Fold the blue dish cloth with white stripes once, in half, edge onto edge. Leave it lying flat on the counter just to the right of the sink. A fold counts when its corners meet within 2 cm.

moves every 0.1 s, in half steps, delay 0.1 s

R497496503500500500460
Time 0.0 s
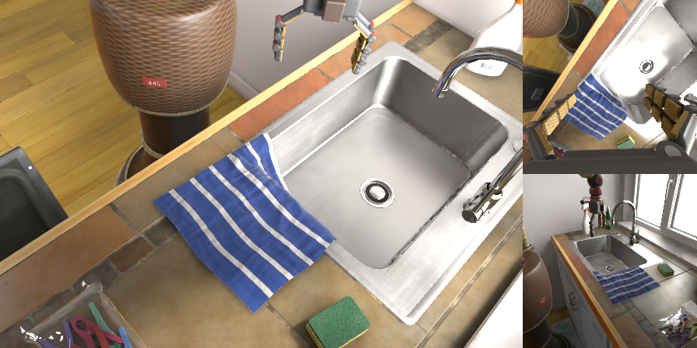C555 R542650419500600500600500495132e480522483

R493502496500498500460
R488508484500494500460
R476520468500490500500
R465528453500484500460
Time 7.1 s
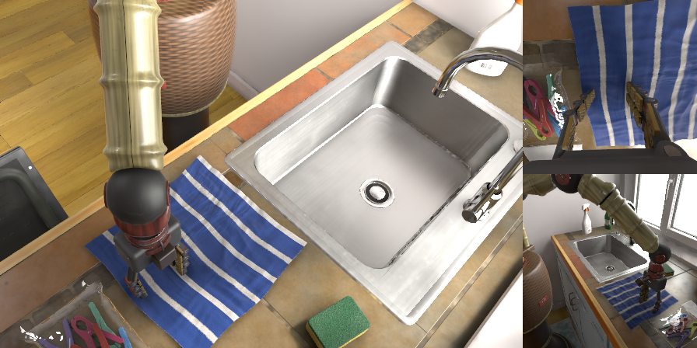C555 R474705333500600500570500571069e465570416

R497486503
R492470506500500500490
R476452510500500500490
R459446520500500500466
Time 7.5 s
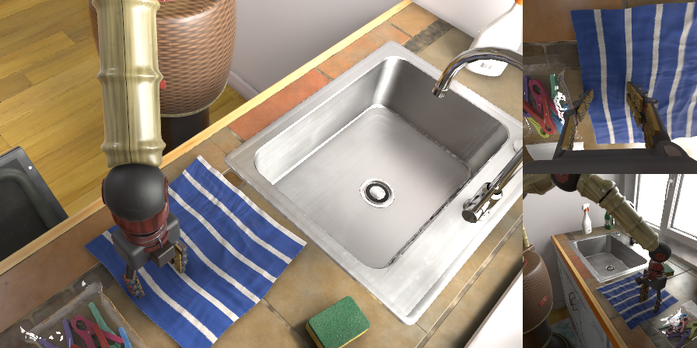C555 R473702333500600500570500571070e464569417

R436456530
R415472537
R403488542
R404494540
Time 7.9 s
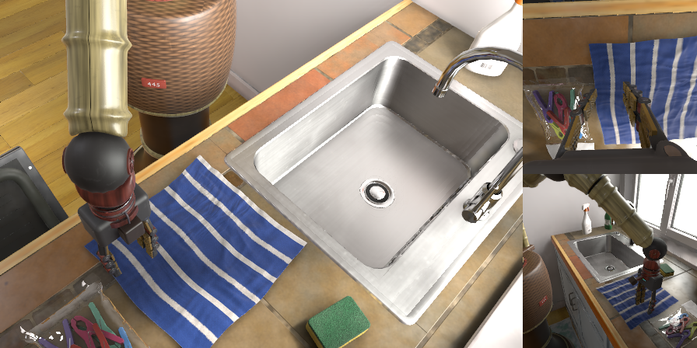C555 R460695339500600500570500571051e458560422

R417496537
R433496531
R452496522499498502500
R469498516
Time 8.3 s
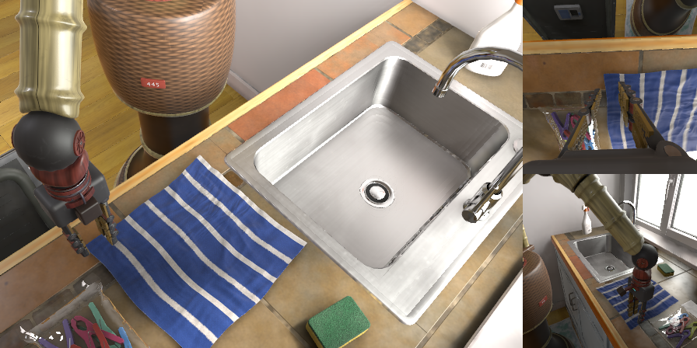C555 R444695345500600500570500571036e450556426

R483496508
hold
hold
hold
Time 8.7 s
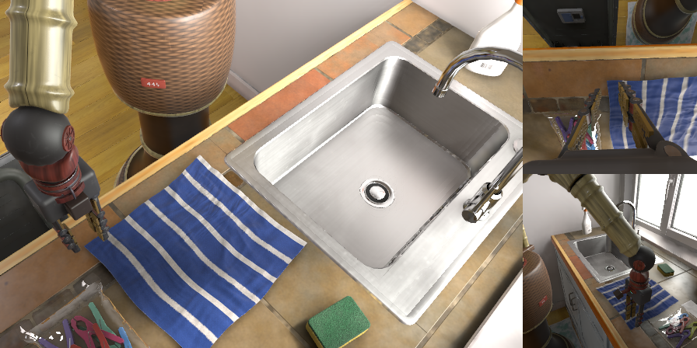C555 R441695347500600500569500572036e448556427

R501512504
R501528504
R501542504
R500538500
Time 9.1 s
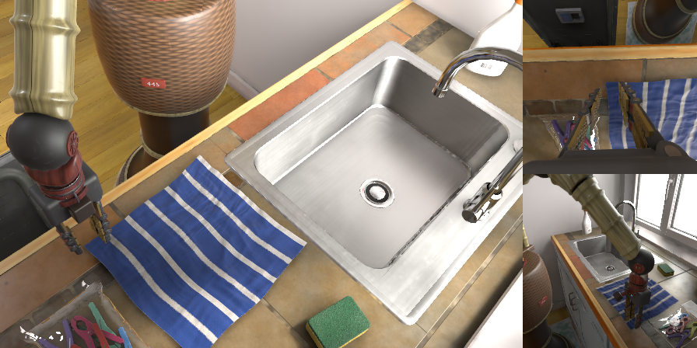C555 R442699347500600500569500572036e448557426

R499532504
R499518504
R499508504
R499502504500502500464
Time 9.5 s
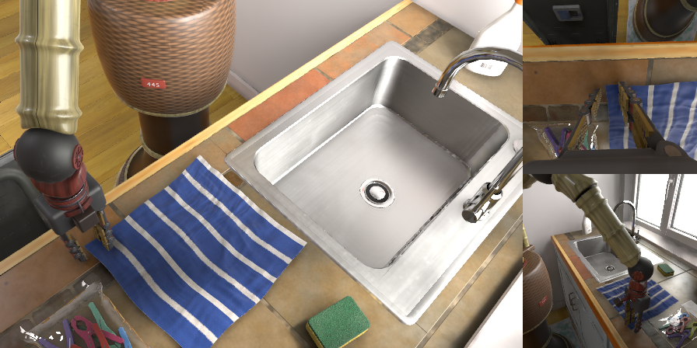C555 R442704347500600500569500572036e448561423

R502502507
R506502510
R508502515
R510500515
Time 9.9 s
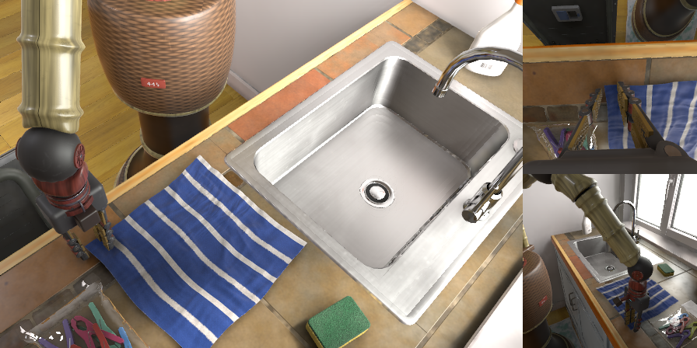C555 R443705348500600500570500571030e448561423

R510502515
R509502513
R504500509
R500498506
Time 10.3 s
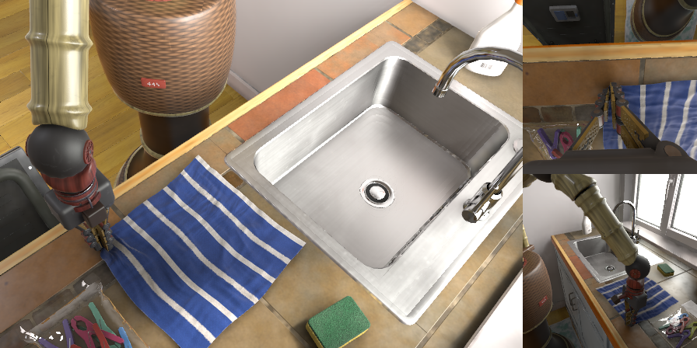C555 R445705350500600500570500571002e449560424

hold
hold
R502486509
R506470514
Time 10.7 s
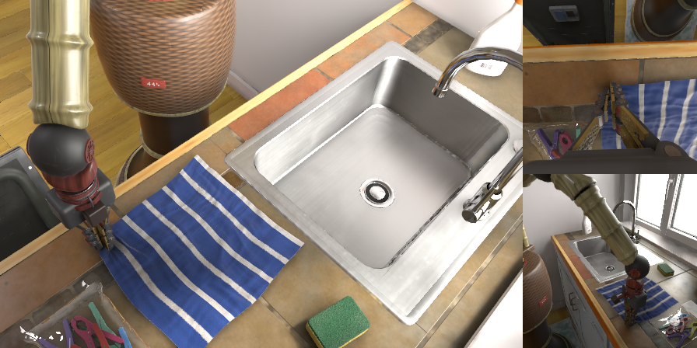C555 R445705350500600500570500571002e449560424

R514450525
R522436533
R533428546
R540428557501498498500
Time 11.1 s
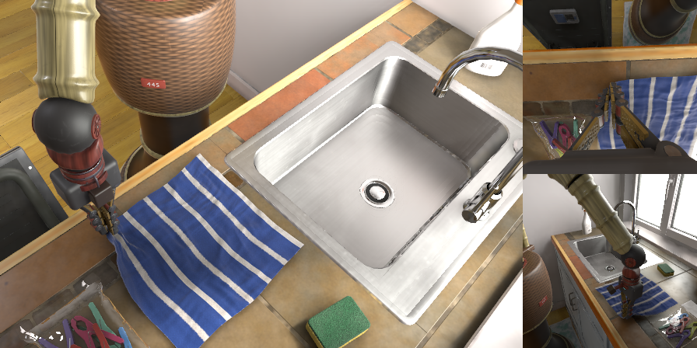C555 R449696355499600499570501571002e451553430

R548438565
R553452571
R558466576
R560478577
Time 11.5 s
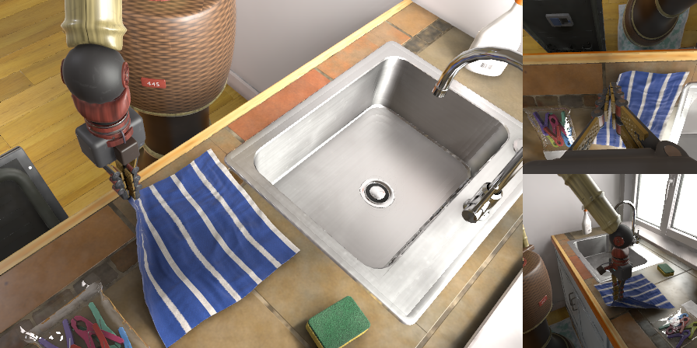C555 R459684368500600499569501572002e456542443

R558490574
R554500567
R543504554
R530502540
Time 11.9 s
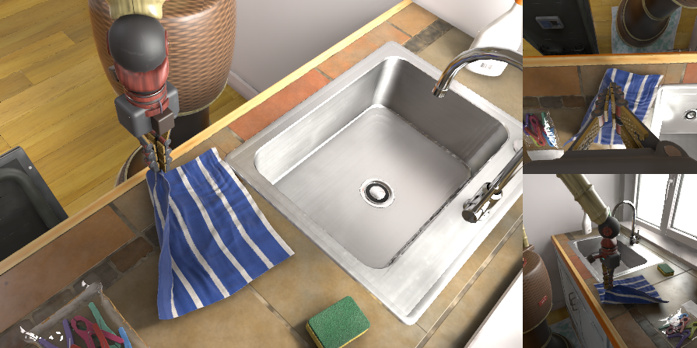C555 R471683382500600499569501572002e461536452

R515500521
R504498509
hold
hold
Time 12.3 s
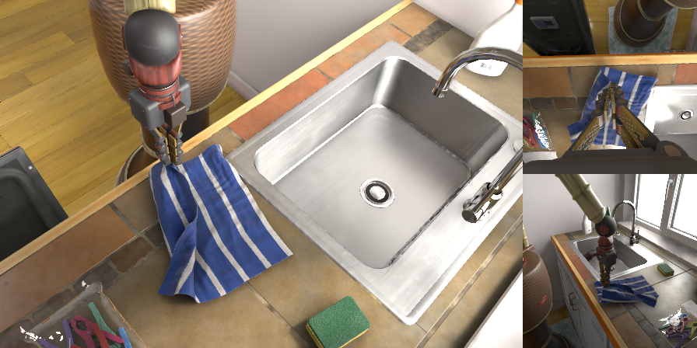C555 R474684385500600500569500572002e463535454

hold
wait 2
R506504510500504500500
R514510518500508500500
R523518529500512500500
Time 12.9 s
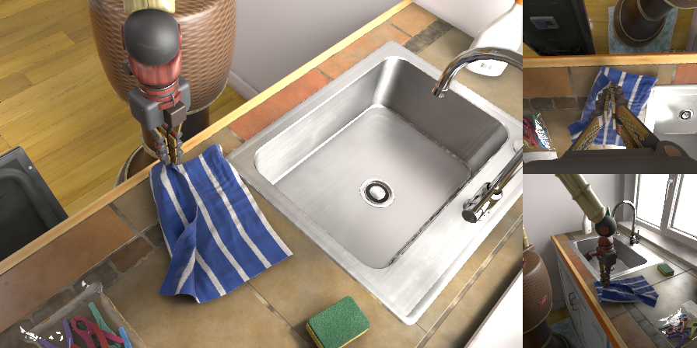C555 R474684386500600500570500571002e463535454

R531522538500516500500
R535530545500520500500
R537532548500522500500
R535534547501522498500
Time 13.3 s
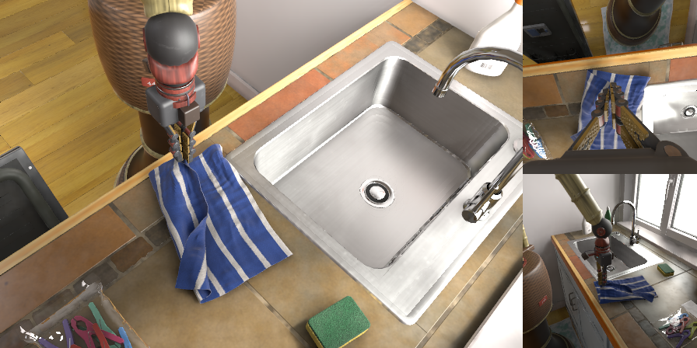C555 R480689392500600500577501564002e467536455

R531530544501520498500
R523526537501516498500
R515518529500512500500
R508508517
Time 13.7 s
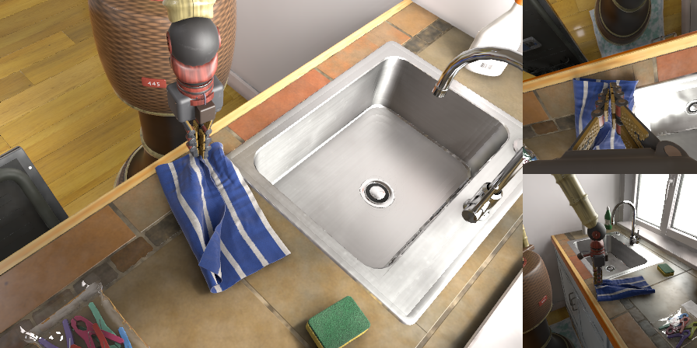C555 R487696401500600500585500553002e471538455

hold
hold
hold
R501488502500504500500
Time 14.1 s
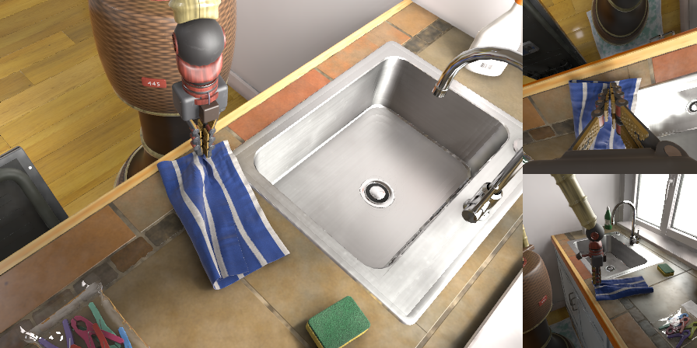C555 R488697402500600500586500550002e472538455

R507482506
R518476511498506499500
R524480517501506498500
R524486517501506498500
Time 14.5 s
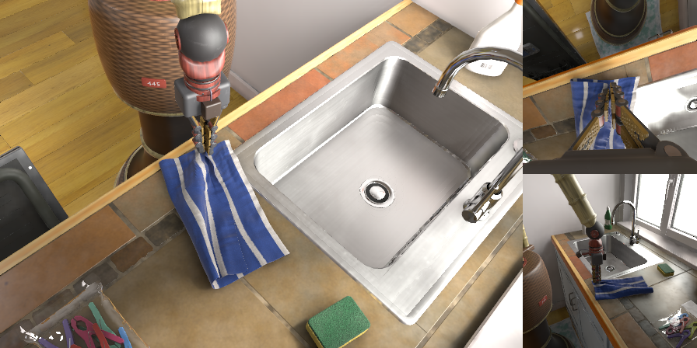C555 R490695403500600500588500548002e472537457

R520494516501506498500
R511498511
hold
hold
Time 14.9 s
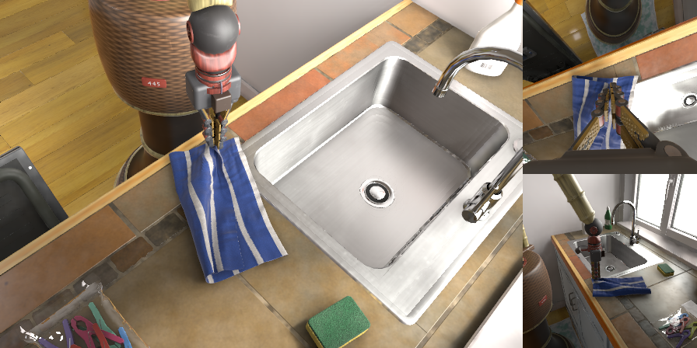C555 R495694406500600500589500545002e474536459

hold
hold
R502490494500502500500
R506482487500506500500
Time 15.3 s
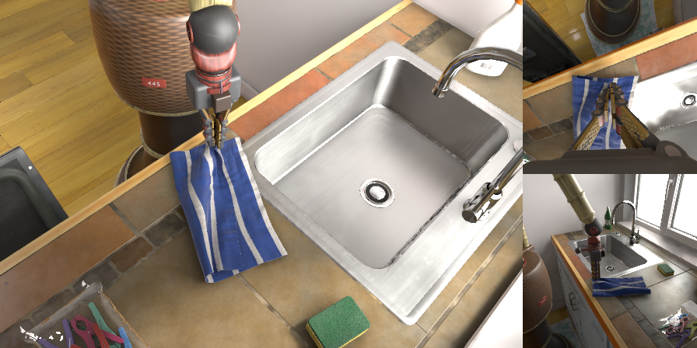C555 R495694406501600500589500545002e474536459

R510470480499508502500
R512462480499510502500
R512460487500510500500
R510466494500508500500
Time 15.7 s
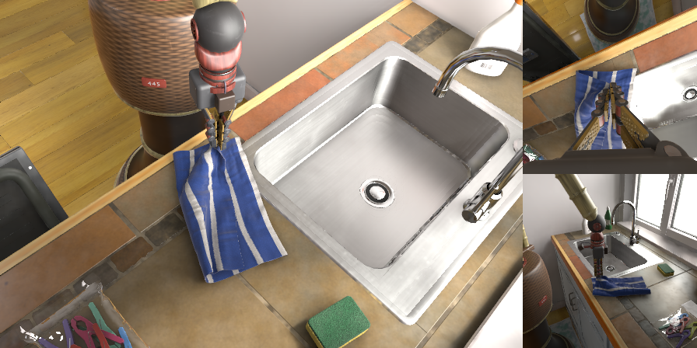C555 R497689402499600500591501541002e474534460

R504480501500504500500
R499490502
hold
hold
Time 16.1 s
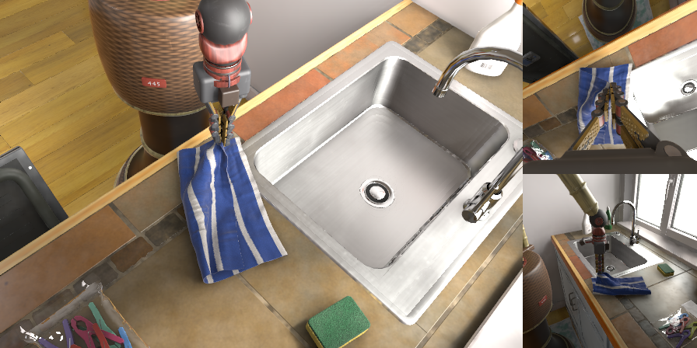C555 R498685401499600500593501537002e474533462

hold
R505506505
R511518511
R520534518
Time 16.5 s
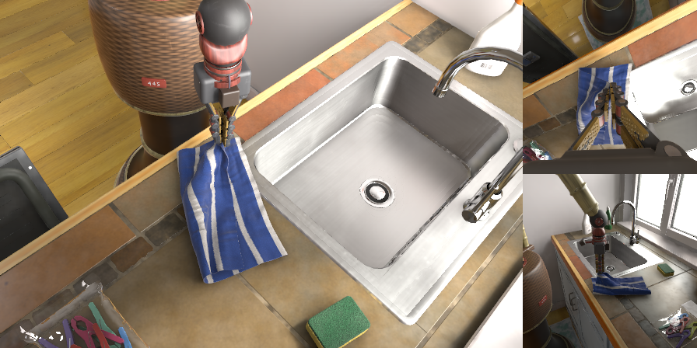C555 R499686402499600500593500537002e474533462

R523542521
R523548523
R521546522499500498500
R513540520
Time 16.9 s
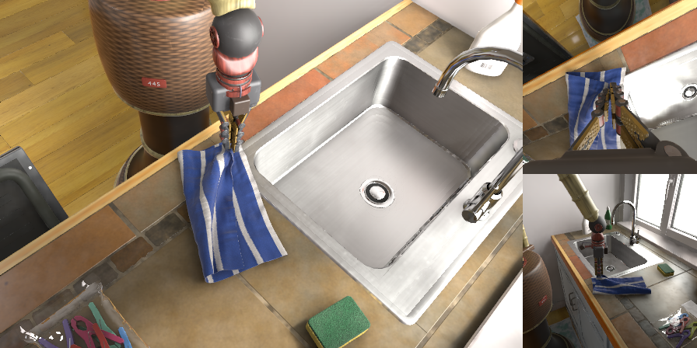C555 R504695405499600500593501537002e478537458

R508528517
R503514511
hold
hold
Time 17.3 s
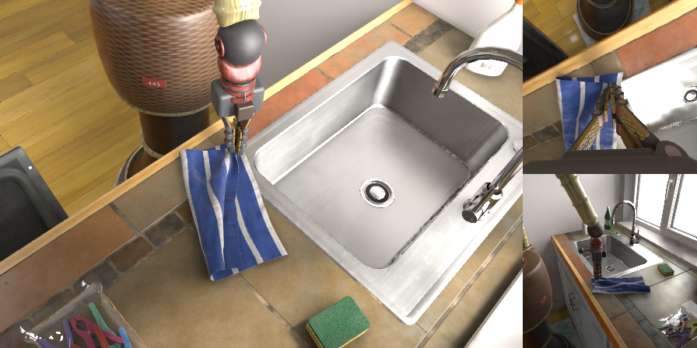C555 R506701408500600500593500538002e481540456

hold
R499500502
R499504502500502500528
R498506501
R498502501
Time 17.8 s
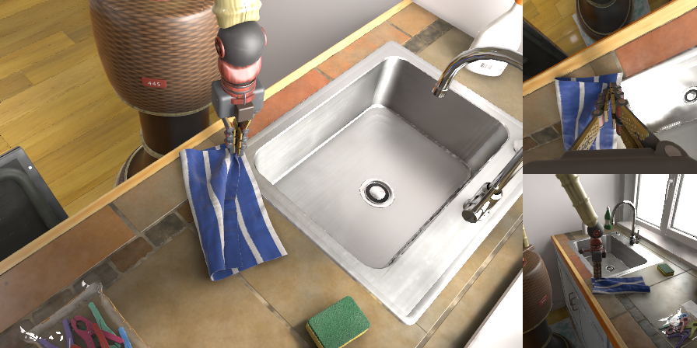C555 R506702408500600500593500537002e482541455

hold
hold
hold
hold
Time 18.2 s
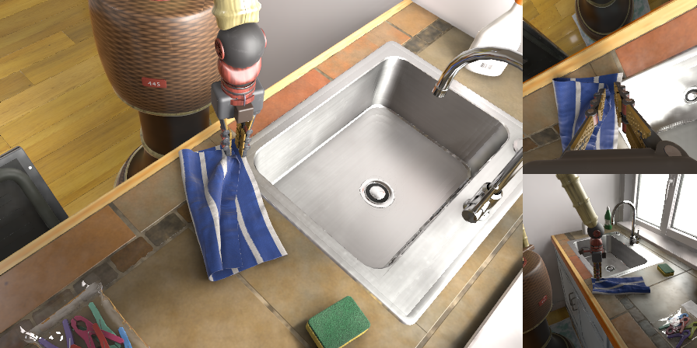C555 R506702408500600500593500537022e482541455

R498498501
hold
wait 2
R499480502
R501462498
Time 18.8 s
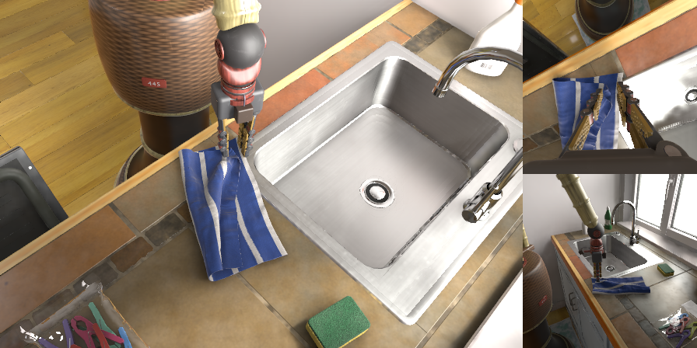C555 R506702408500600500593500537030e482542455

R500442484
R501436467500502500500
R505448431
R506470402500502500500
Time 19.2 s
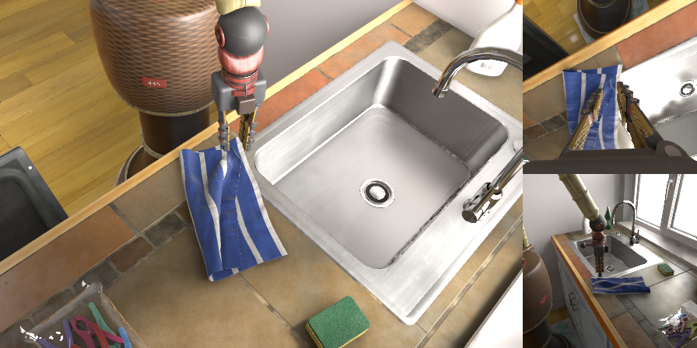C555 R506691403500600499593500536030e479537459

R507490386500502500500
R508494382500504500500
R507494386
R507492386498502499500
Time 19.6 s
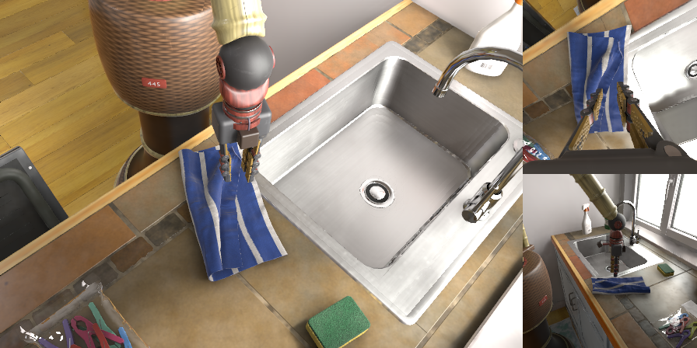C555 R508690380500600501594500534030e480542448

R506494390498502499500
R506494390
R505494400498502499500
R505496416
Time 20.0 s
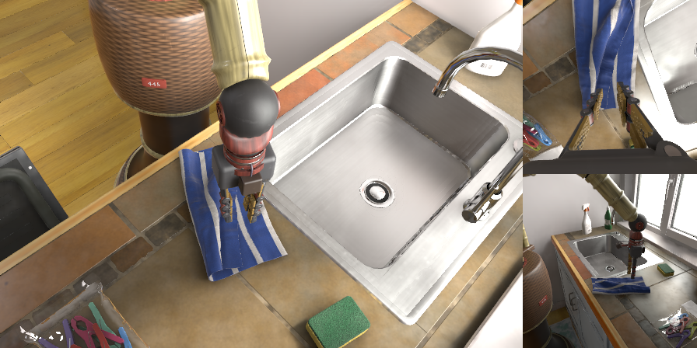C555 R509689357500600501594500533030e481551435

R503496443498502499500
R501494465
R500492484
hold
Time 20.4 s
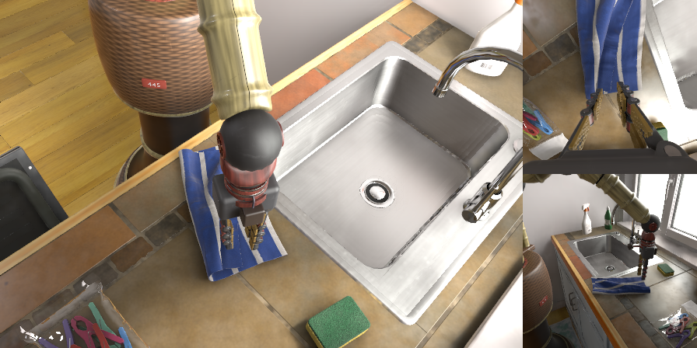C555 R510689346500600501595500532030e482558428

hold
hold
R496512501499506498500
R494528498499514498500
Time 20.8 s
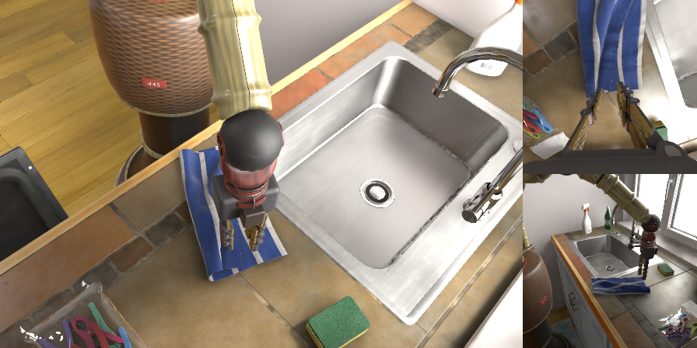C555 R510689345500600500595500532030e482558428

R490546497501522496500
R491554495499524496500
R492552498499516496500
R496538501
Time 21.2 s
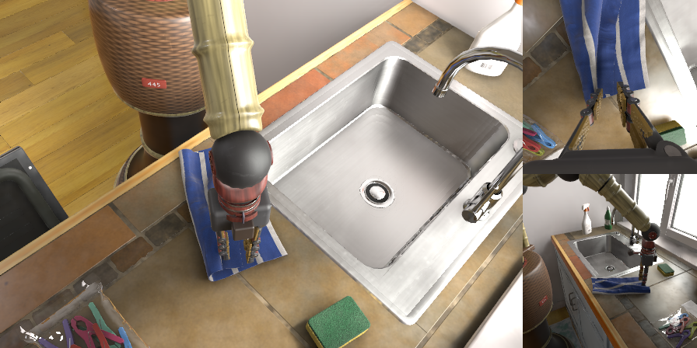C555 R509699344503600500598497518030e481563424

R498524501
R497516503
R497508503500500500500
R497500503500500500470
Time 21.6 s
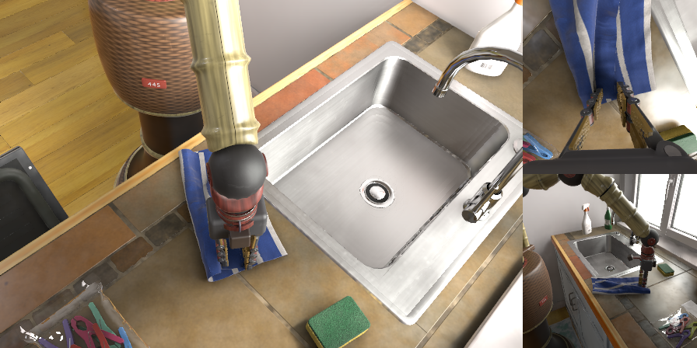C555 R509704344503600500598497517030e482567422

R493500502
R487500501
R483500501
R483500501
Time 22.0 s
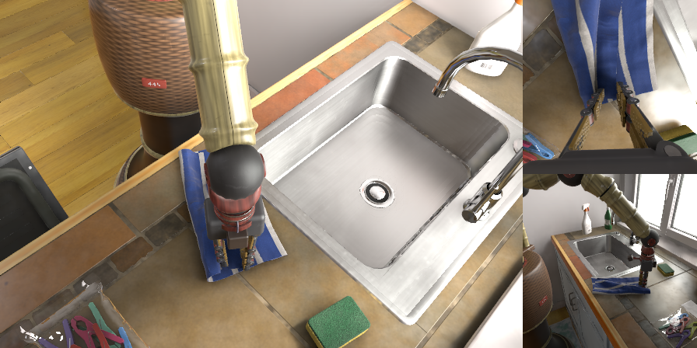C555 R508704344503600500598497517027e481567422

R483500501
R485500500
R489498501
hold
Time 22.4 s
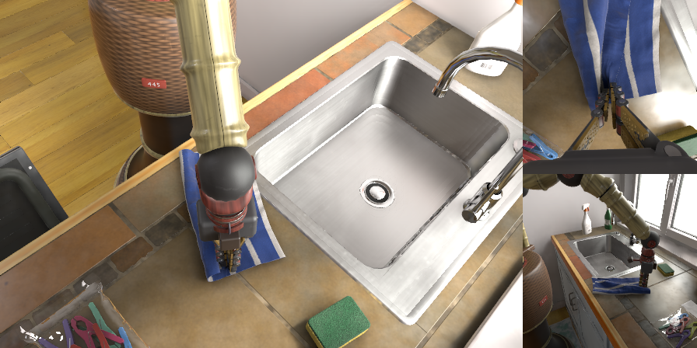C555 R505705343503600500598497517002e480567421

hold
hold
R499484502500498500500
R503466503499494502500
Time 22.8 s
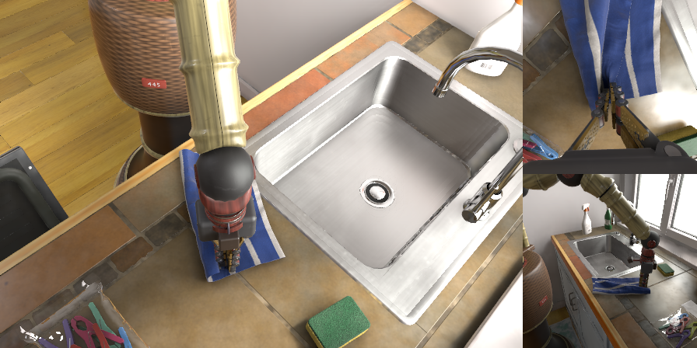C555 R505705343503600500598497517002e479567421

R511444505499490502500
R518432511499486504500
R529432516499486504500
R538438521501486504500
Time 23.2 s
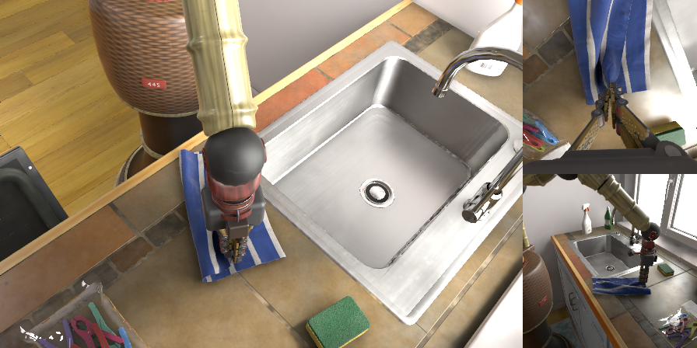C555 R507695344502600499597499525002e480562425

R536450518501488502500
R531462515502490501500
R516480511500494500500
hold
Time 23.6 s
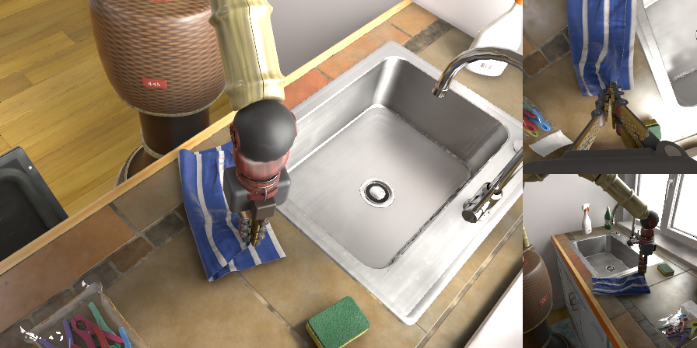C555 R515686347500600500595500532002e483556429

R497496503
hold
hold
hold
R507506506
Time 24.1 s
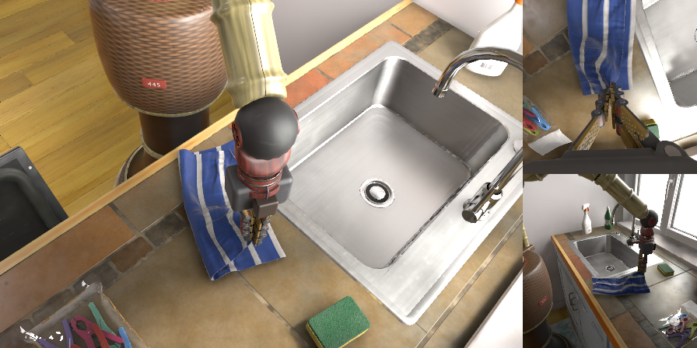C555 R515686347500600500595500532002e484556430

R516518509
R526534509500498500500
R531542509
R530550511500498500500
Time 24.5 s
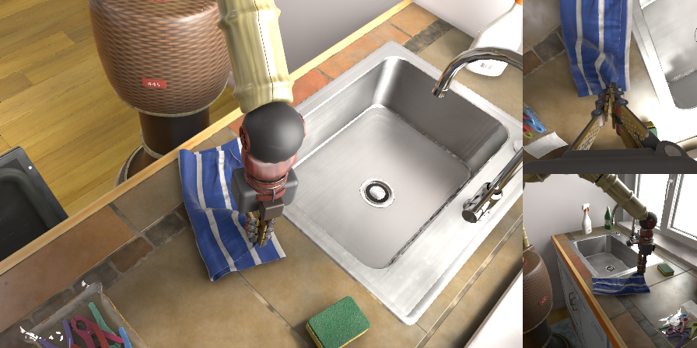C555 R518689348500600500594500533002e486558429

R528550510
R523542508501498498500
R515528506
R505512504
